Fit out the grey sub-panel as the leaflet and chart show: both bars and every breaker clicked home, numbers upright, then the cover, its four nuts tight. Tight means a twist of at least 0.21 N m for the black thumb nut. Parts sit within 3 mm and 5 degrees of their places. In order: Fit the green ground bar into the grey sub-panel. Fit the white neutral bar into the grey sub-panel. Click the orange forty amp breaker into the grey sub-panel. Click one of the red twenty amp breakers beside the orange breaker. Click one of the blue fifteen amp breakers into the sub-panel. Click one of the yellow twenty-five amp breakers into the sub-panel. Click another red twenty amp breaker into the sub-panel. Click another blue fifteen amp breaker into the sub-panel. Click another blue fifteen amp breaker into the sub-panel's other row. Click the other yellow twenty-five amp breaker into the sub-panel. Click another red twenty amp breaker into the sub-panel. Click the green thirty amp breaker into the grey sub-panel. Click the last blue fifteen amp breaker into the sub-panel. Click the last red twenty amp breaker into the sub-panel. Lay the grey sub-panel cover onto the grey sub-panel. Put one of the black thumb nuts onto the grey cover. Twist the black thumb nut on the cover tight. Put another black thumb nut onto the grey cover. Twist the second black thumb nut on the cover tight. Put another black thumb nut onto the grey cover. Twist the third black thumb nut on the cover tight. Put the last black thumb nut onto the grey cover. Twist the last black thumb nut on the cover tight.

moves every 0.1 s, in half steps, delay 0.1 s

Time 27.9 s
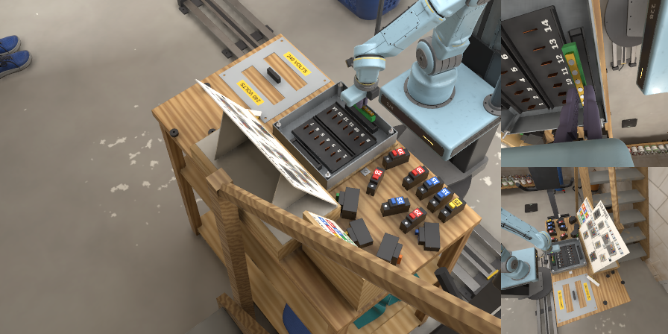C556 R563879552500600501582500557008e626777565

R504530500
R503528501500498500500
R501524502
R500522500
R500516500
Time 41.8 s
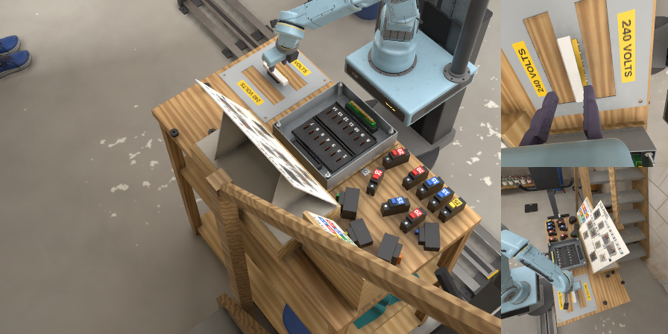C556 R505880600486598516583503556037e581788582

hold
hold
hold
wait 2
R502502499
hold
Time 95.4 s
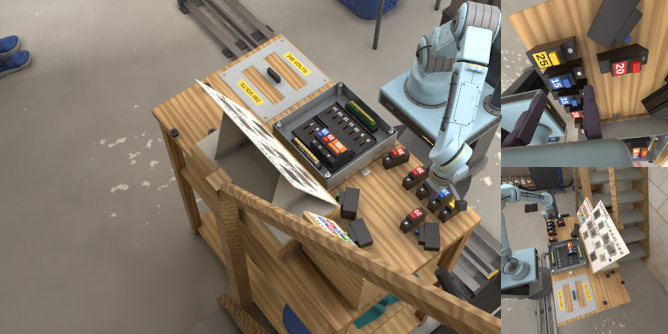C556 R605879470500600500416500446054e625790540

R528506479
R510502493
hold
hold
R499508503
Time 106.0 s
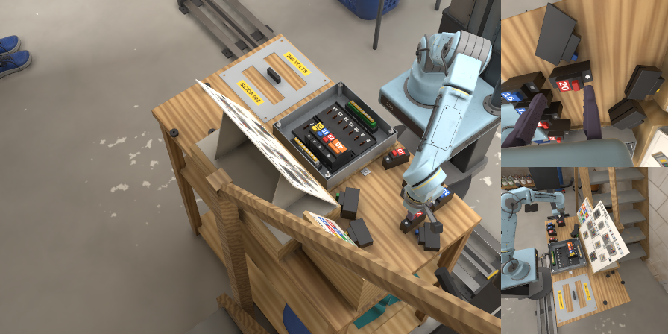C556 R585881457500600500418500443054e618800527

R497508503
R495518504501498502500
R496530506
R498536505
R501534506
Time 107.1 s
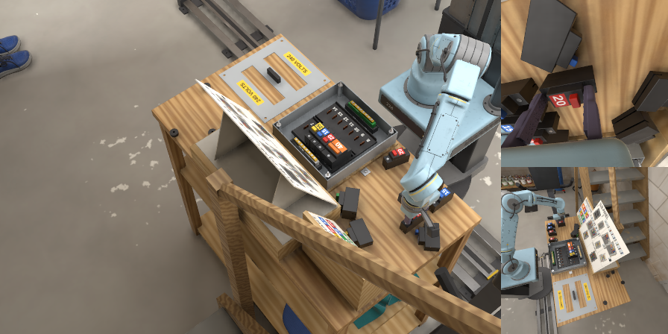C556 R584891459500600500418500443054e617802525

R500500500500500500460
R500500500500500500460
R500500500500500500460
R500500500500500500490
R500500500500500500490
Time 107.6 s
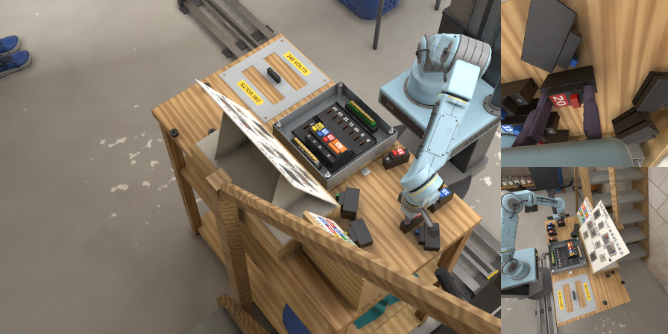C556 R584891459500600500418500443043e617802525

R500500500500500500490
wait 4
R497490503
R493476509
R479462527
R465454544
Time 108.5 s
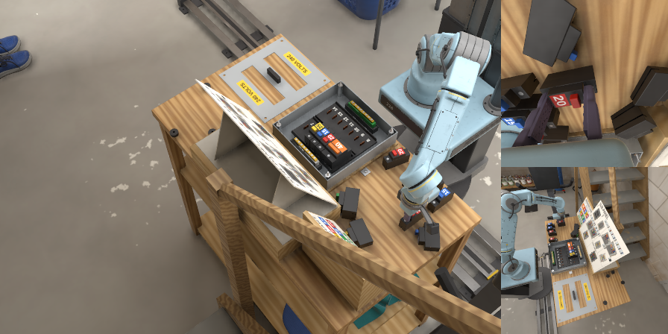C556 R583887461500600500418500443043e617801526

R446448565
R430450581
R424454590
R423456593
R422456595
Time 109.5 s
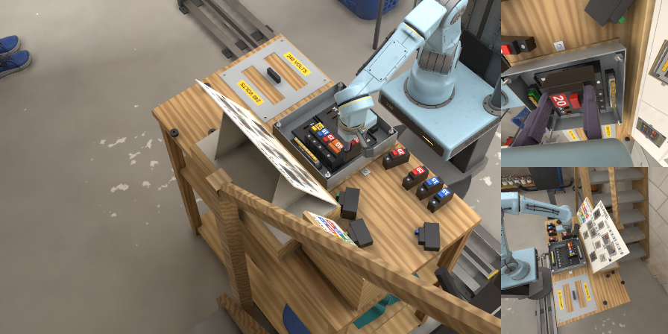C556 R544864508500600500418500442043e605784555

R418482597
R419486594
R430498585
R442514571
R459538546
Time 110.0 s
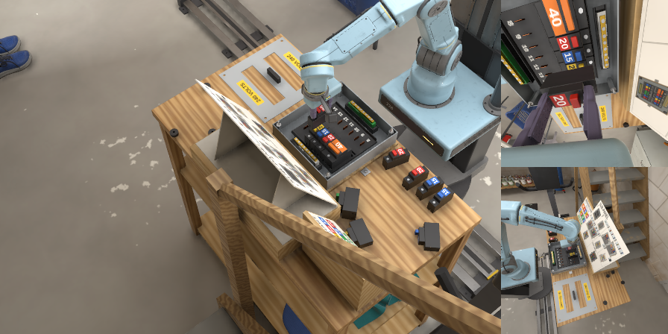C556 R524862533500600499418500442043e596783563

R476556526
R491564510
R497560503
R500544500
R502524499
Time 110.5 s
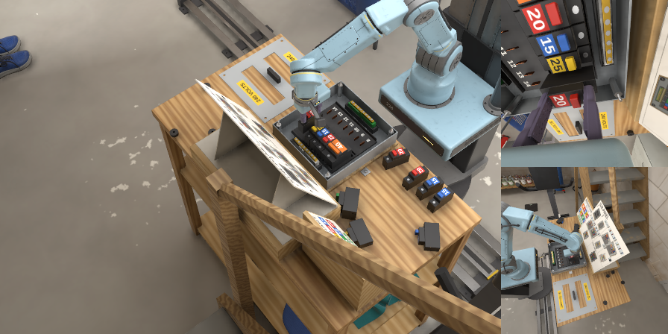C556 R519877538500600500418500443043e589787561

R502510499
hold
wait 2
R501500497
R503502497
R503506497
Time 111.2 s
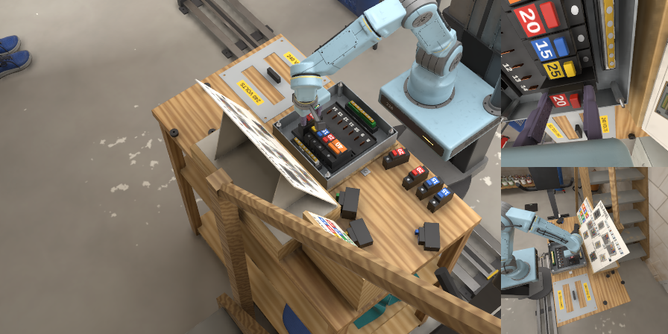C556 R519879538500600500418500443043e588788559

R503512497499502498500
R503518497
R501522497
R500520500
R500518500
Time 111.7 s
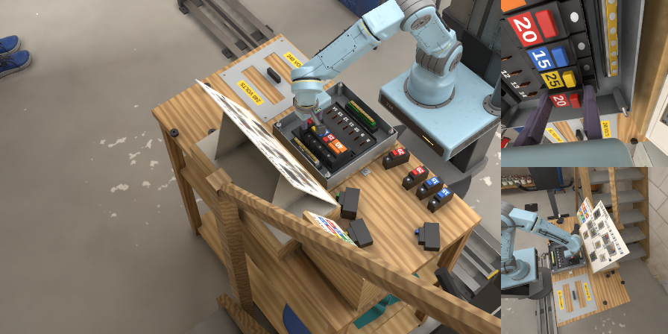C556 R520883537501600499418500443043e586789558

R500514500
R500518500
R500516500
R500512500
R500506500
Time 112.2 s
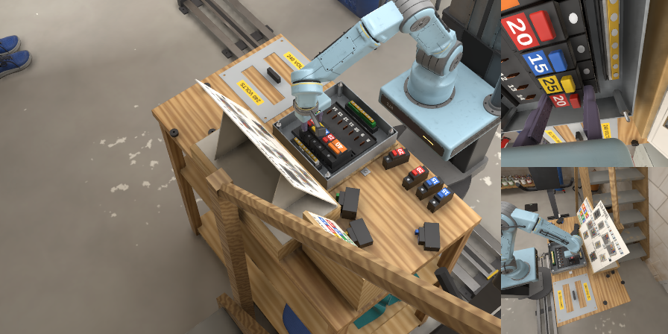C556 R520884537501600500418500443043e586789557

R501500502
R501496502
R501494502
R501492502
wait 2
R501494502498500501511
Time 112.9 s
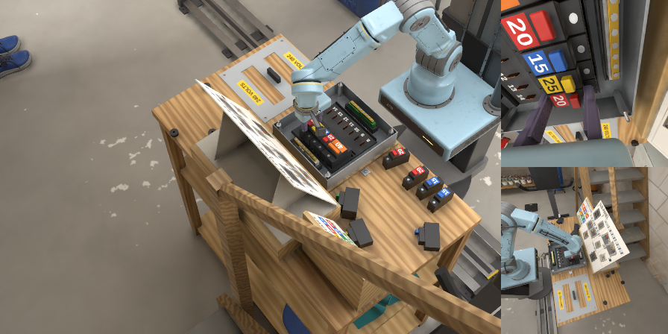C556 R520884537500600499418500443043e586789558

hold
R501494502
hold
R501494502
R500490500
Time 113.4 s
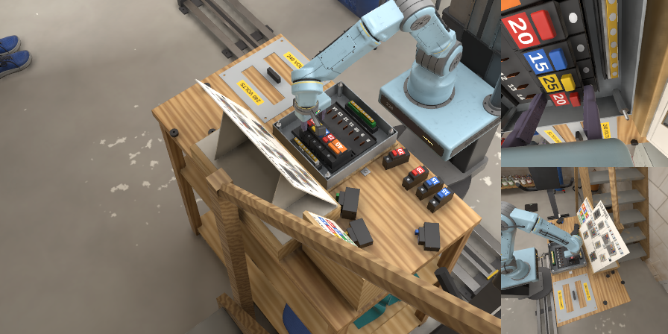C556 R520884537500600499418499443054e586789558

R503478497
R510466489
R530464478
R554468463500502500500
R577476447502504499500
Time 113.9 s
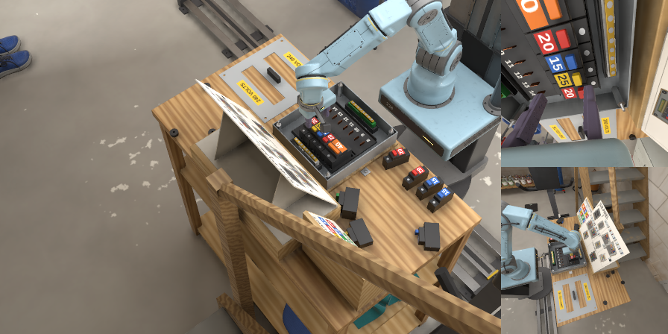C556 R524877534500600499417499444054e590786560

R594488435502506499500
R603496431500506500500
R605498430500506500500
R607500429499506498500
R607504429499504498500
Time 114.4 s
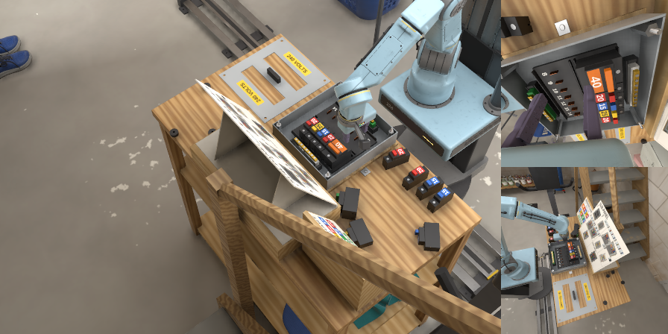C556 R551874515500600500414500448054e606782559

R604510433500504500500
R605514430500506500500
R603516431
R604518428500504500500
R599516433502506499500
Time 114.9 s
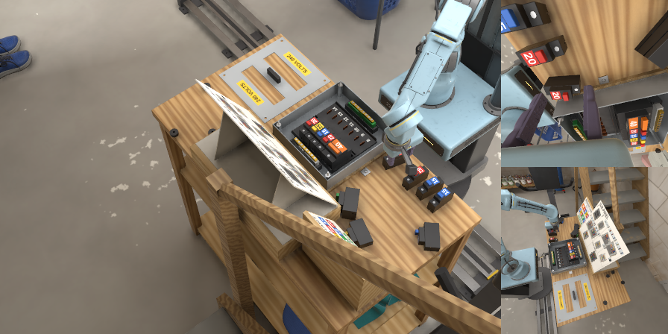C556 R580877496499600500412499452054e617781555

R592514440
R571512454499502498500
R547508468
R525506483500502500500
R510502493
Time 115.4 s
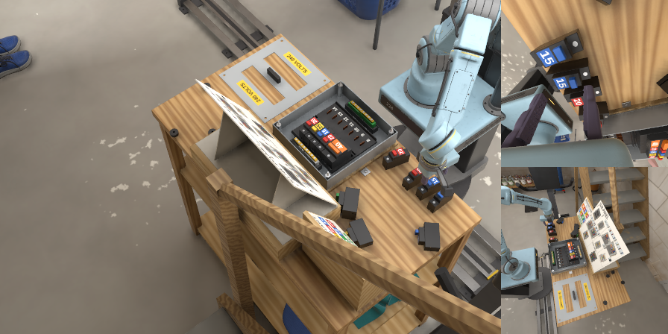C556 R599881483500600500411500455054e625785548

hold
hold
hold
R498508501
R495518504
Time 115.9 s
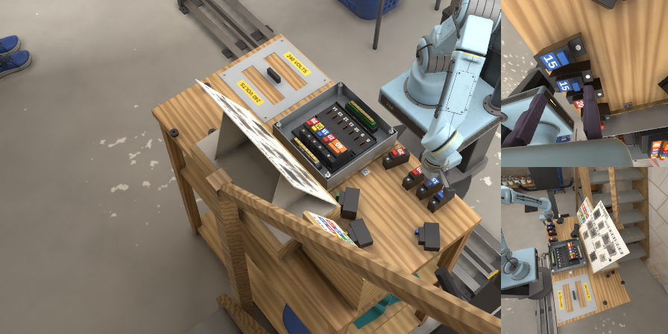C556 R600881483500600500410500455054e626785547

R496530506
R497536508
R501536506
R502528505
R504516505
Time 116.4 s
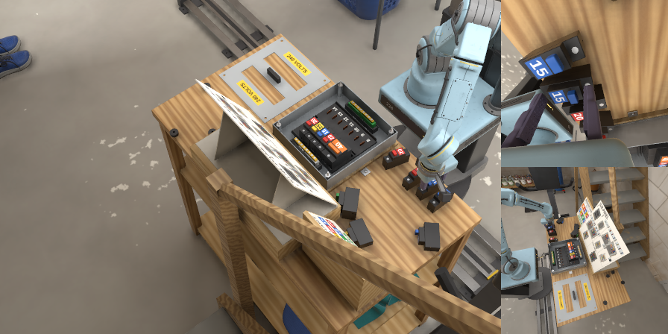C556 R599889485500600501410500455054e625787544

R503506503
R503502501
hold
R500500500499500498460
R500500500499500498460
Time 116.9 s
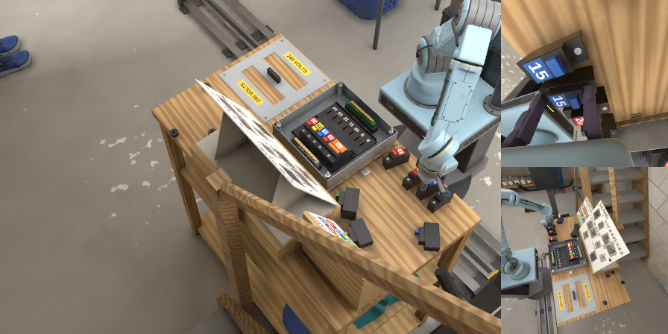C556 R600891485500600500410500455054e625787543

R500500500500500500460
R500500500500500500460
R500500500500500500490
R500500500500500500490
R500500500500500500490
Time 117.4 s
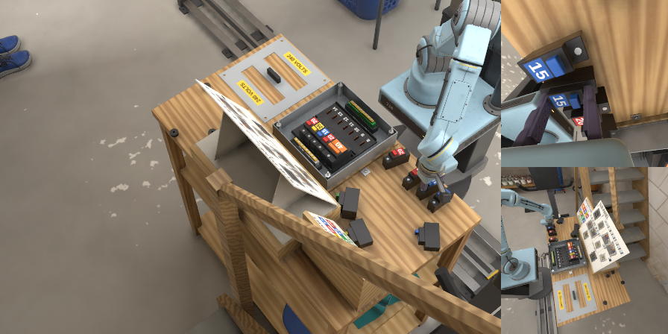C556 R600891485500600500410500455043e625787543

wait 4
R500486500
R498470501
R497446503
R492426506
R474420520500498500500
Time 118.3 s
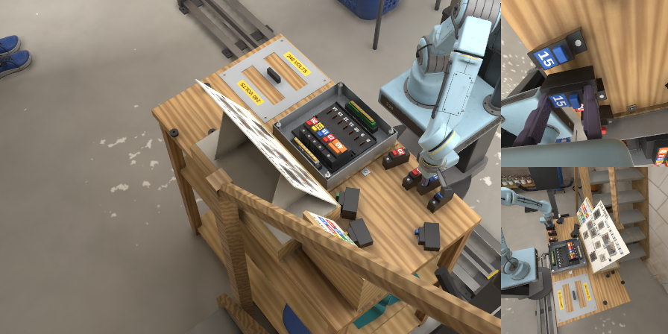C556 R599882485500600500411500455043e625785547

R450424535
R426432550500496500500
R411440561501496502500
R404444566501496502500
R401446569500496500500
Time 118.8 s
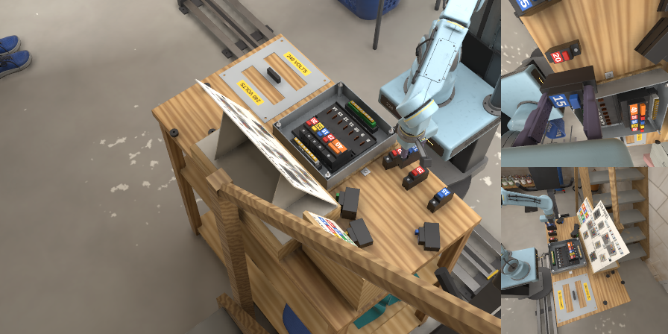C556 R581863498500600500412500453043e620779561

R400448570500496500500
R400456570501496502500
R400472570501494502500
R396488572
R393504571502496499500
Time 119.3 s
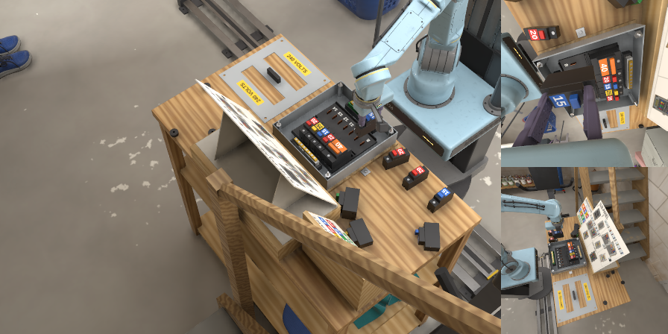C556 R554852517500600499414499448043e614777570

R392516573502494499500
R392520573501494502500
R395522574499496503500
R410530563500496500500e444524476
R426542550
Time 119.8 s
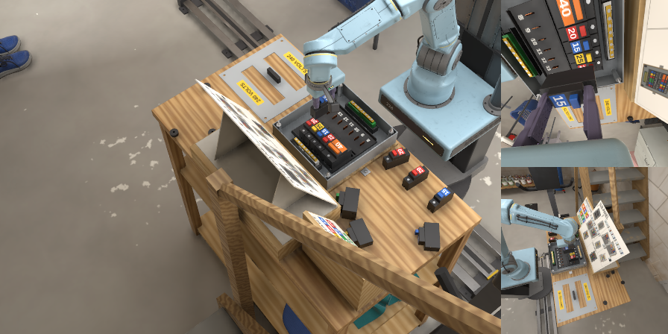C556 R525856537500600499417500444043e600781566

R451558532501498502500
R473570518
R492572506
R498566501
R502546499
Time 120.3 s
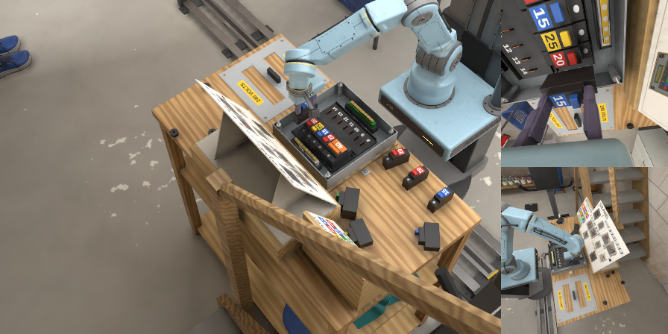C556 R515874544500600500418500443043e589787560

R501528497
hold
R500502500
hold
hold
R502500499499500498500
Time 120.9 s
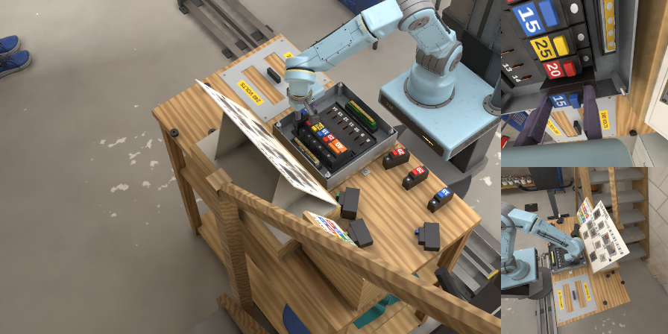C556 R515879544500600500418500443043e586789558

R503502497
R502506495499500498500
R502512495
R500518496497500499500
R501520497
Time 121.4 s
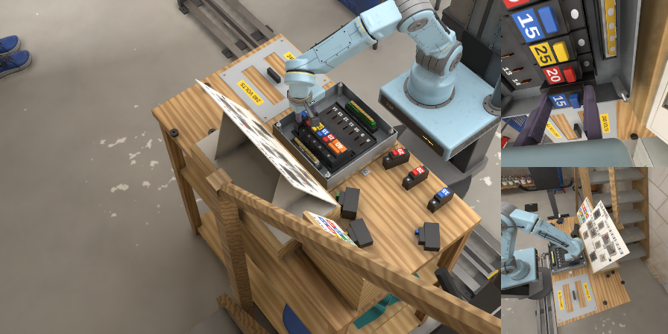C556 R516881543501600499418500443043e586789558

R502520499
R502520499
R500516500
R500518500
hold
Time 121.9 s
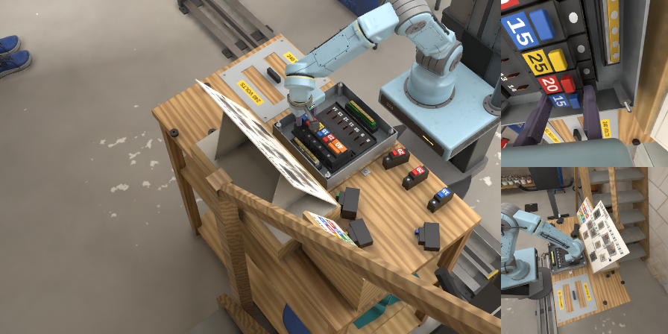C556 R516885542501600499418500443043e584790557

R500514500
R500508500
R500502500
R499498503
R499494503
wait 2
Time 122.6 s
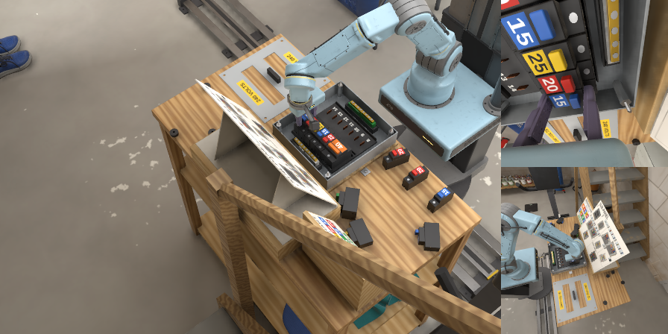C556 R516885542501600499418500443043e584790557

R498494501498500501511
hold
R501496502
hold
R500498500
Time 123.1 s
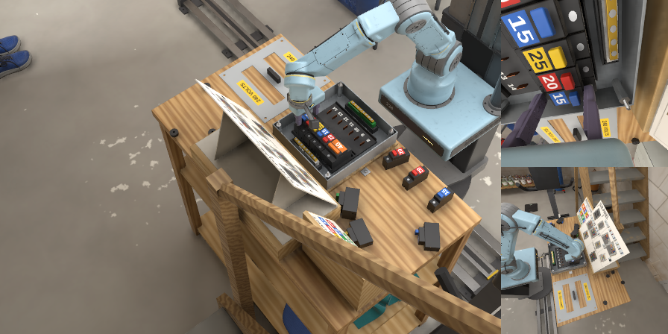C556 R516884543501600498418500443054e584790557

R499492498
R502478495501494497500
R508464488501484497500
R521460473498466496500
R538464457498444495500
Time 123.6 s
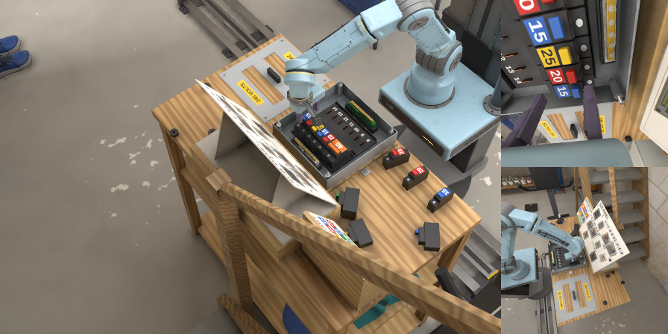C556 R517878540503600498423501436054e586789558

R551472443495424493500
R562482432492406491500
R566488427489400490500
R568490425487398490500
R569490424485400491500
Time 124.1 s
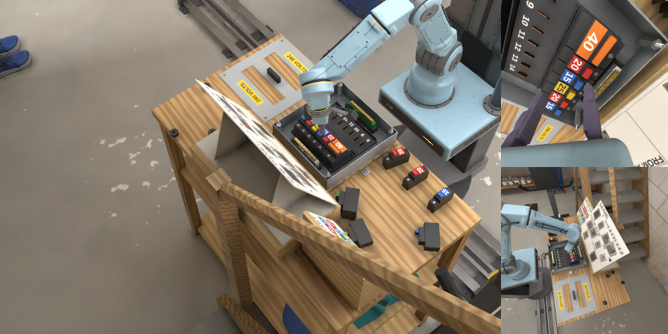C556 R533872523513599497494497400054e590786561

R568490425481400491500
R568492427479400492500
R568496427477400493500
R569504424474400491500
R569516424470400491500
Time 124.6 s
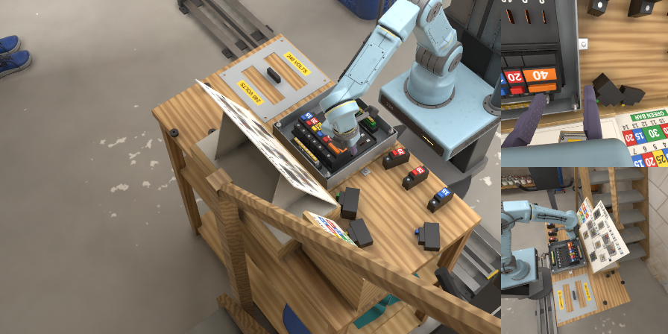C556 R552870502525597496578478441054e590786559

R567526427468404492500
R566534426466404493500
R569540424464404492500
R569542424462404493500
R568540425458404494500
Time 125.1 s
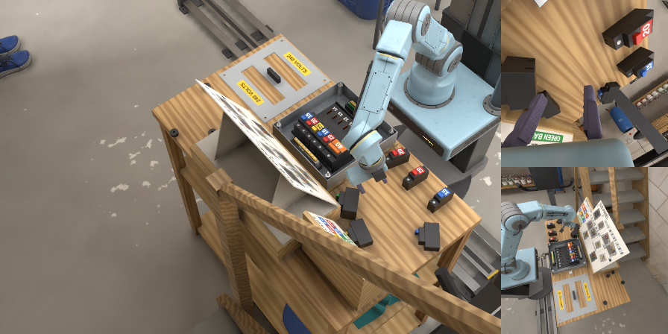C556 R571878481537593495588467534054e584793551

R567540423456406493500
R563538429456414493500
R558536433458420494500
R548528446465436495500
R532522464474458496500
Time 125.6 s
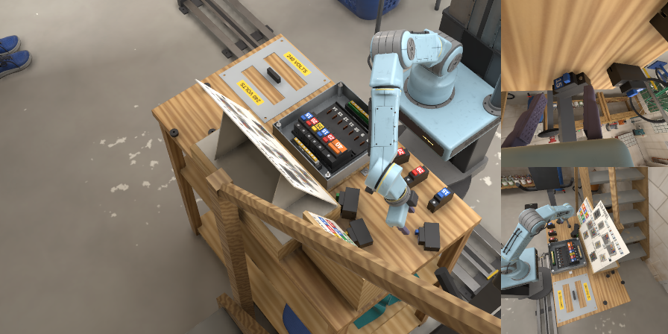C556 R588888462547588494528491596054e575807540

R518512481484478498500
R505504491494492501500
hold
hold
hold
hold
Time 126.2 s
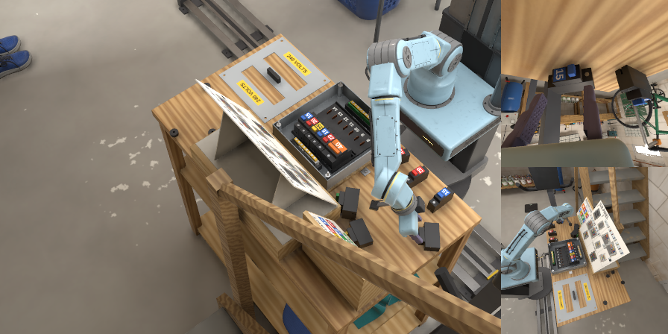C556 R592890458549587493513500599054e572812536

R502508499
R504516500
R506528499e502508490
R507532497e501510487
R507530495e497514488
R505524496e498512490
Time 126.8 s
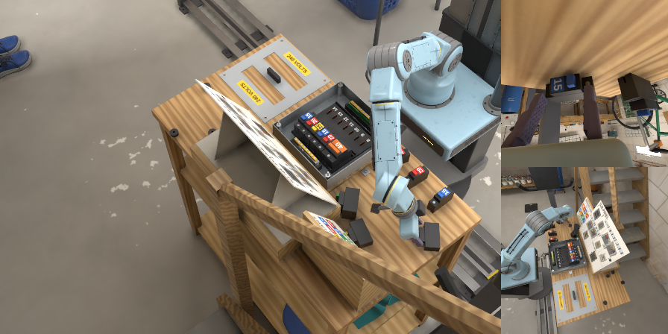C556 R593896458549587493513500599054e572814534

R503514497
R500504496
hold
hold
R502500499
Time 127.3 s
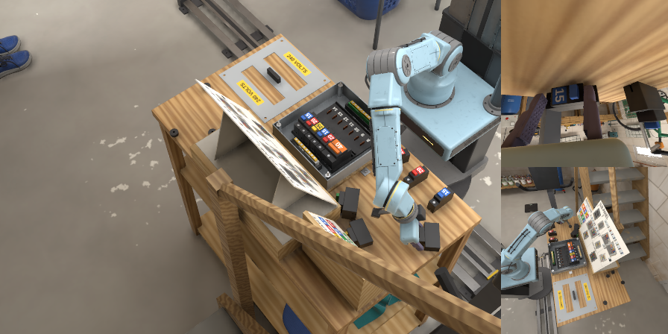C556 R593899457549587493513500599054e572816532

R502500499499500498460
R500500500499500498460
R498500501500500500460
R500500500500500500460
R500500500500500500490
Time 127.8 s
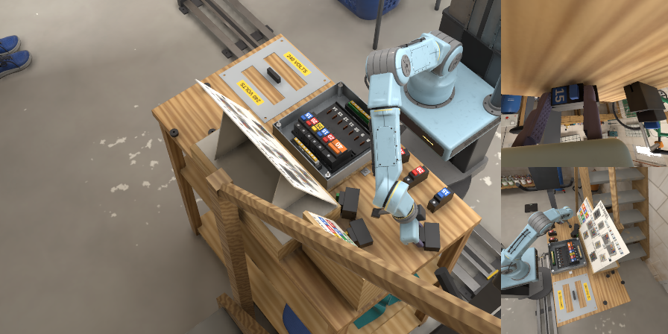C556 R594899457550586493513500599043e572816532

R500500500500500500490
R500500500500500500490
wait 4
R499488503502502499500
R498474505504508500500
R493456514508524499500
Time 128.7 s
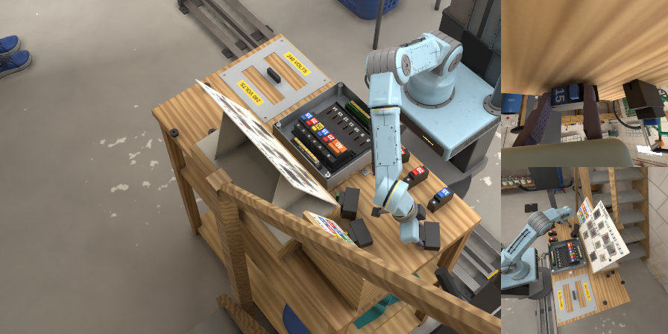C556 R593897457550586493515499599043e572816533

R487444525513540494500
R478436540519558489500
R473432549526574484500
R471432554529582481500
R469434555530584478500
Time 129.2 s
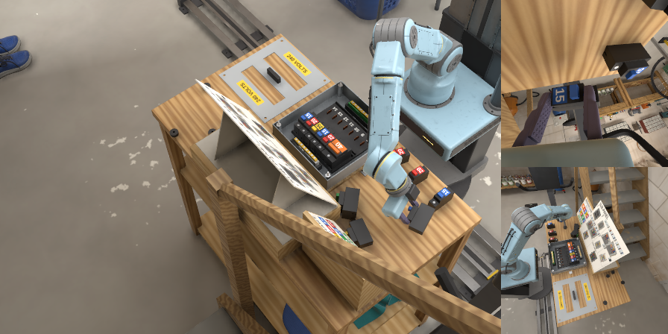C556 R588881467551584482561479576043e576802545

R469434555531584476500
R470434557531582471500
R470434557531582467500
R468436557532580464500
R468448557533578460500
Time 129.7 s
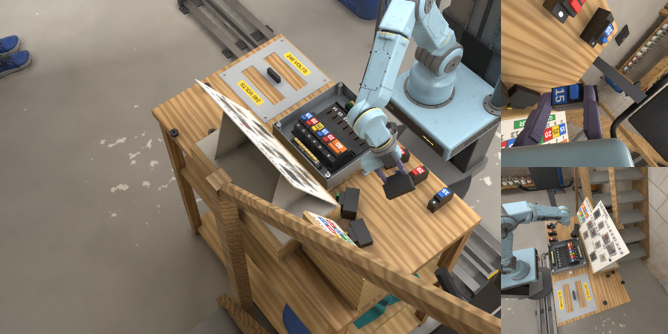C556 R580863482551578465584446501043e587786563

R469464555532576458500
R469486555531574456500
R469506555532574453500
R468520556530572450500
R468526556531570447500
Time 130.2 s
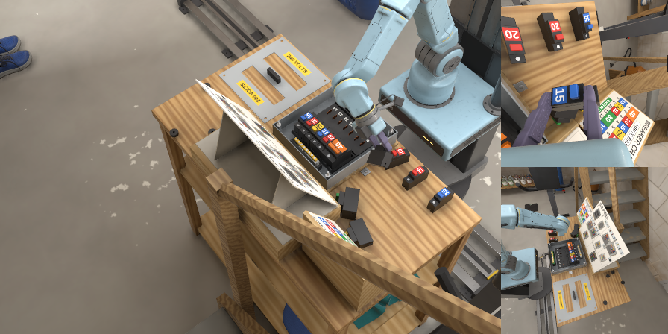C556 R571858498551570450530431435043e594780574

R470528557532566444500
R470528557531564441500
R468528556530562439500
R468528556530560439500
R470532552528554440500
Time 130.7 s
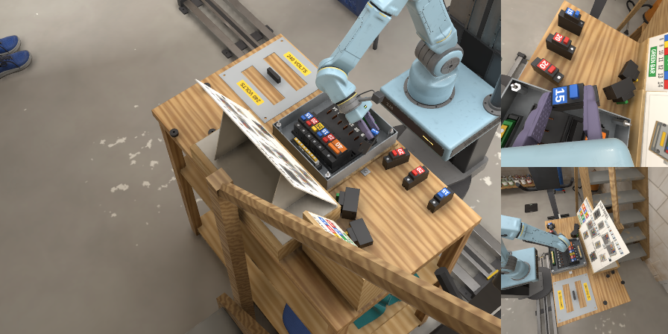C556 R563866514551558437450460423043e590781578

R475536548524546446500
R479540533519534459500
R488540523512522473500
R494534511505510487500
R497522503
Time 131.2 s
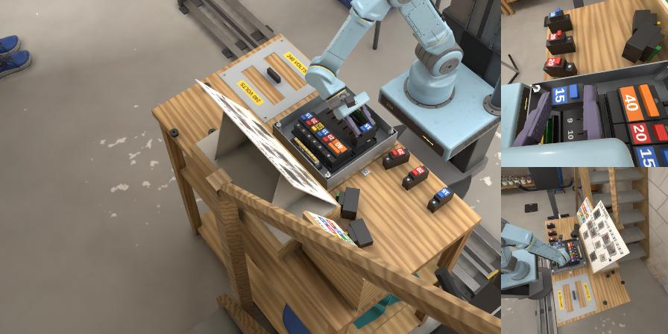C556 R557876523550550429418499442043e581785578

R500510500
hold
hold
R500500500
R501502502
R501508502
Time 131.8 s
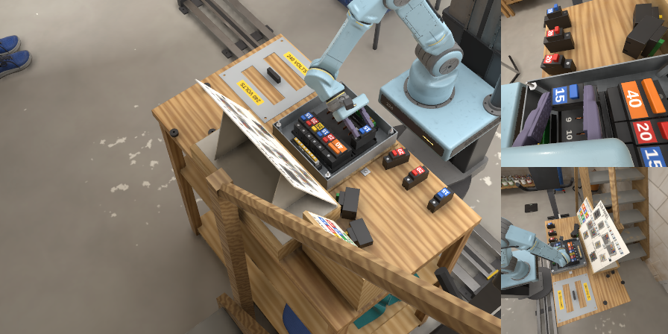C556 R557878523550550429418500443043e578787577

R501514502
R503518501502498499500
R502522499
R501520497
R501516497
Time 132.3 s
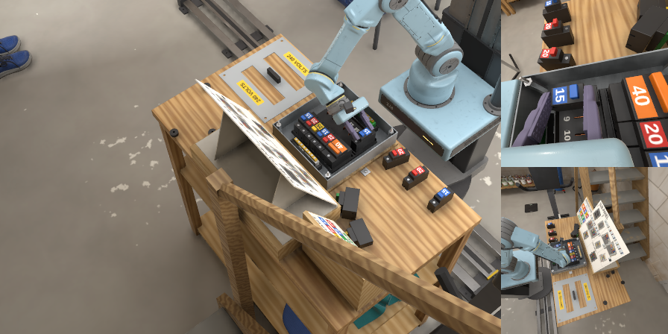C556 R558882524550550430419500442043e576788576

R504512498
R503512497
R504508498
R504504498
R503500501
